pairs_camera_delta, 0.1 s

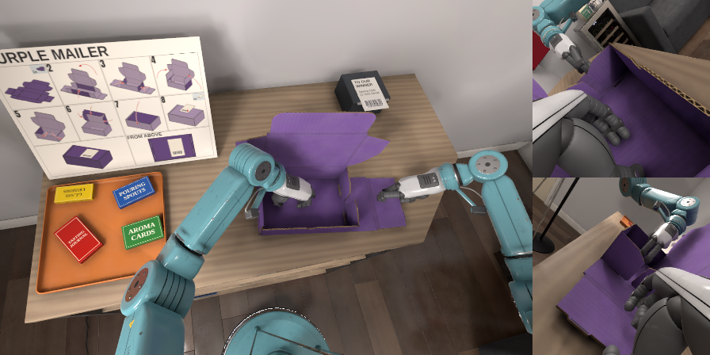R 331 63 753, -28 41 87, -96 -7 -28, 31, tips 15 15 108, 16 78 108, 6 44 74. L 61 65 722, -8 40 91, -100 1 -10, 35, tips 16 -22 123, 21 -71 124, 4 -74 124. Base. Camera 694, 8 -41 -91

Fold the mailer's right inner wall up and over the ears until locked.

R: position x=-6 y=-8 z=-15 rotation rx=-0.1 ry=-0.2 rz=+0.0 grip=-2 thumb thumb_x=+0 thumb_y=+1 thumb_z=-1 index index_x=+0 index_y=+0 index_z=+0 middle middle_x=+0 middle_y=+0 middle_z=+0 | L: position x=-4 y=+7 z=+12 rotation rx=-0.4 ry=-0.3 rz=+0.0 grip=+6 thumb thumb_x=+0 thumb_y=+4 thumb_z=+1 index index_x=+0 index_y=-4 index_z=+1 middle middle_x=+0 middle_y=-1 middle_z=+1 | base forward=+0 left=+0 turn_left=+0.0
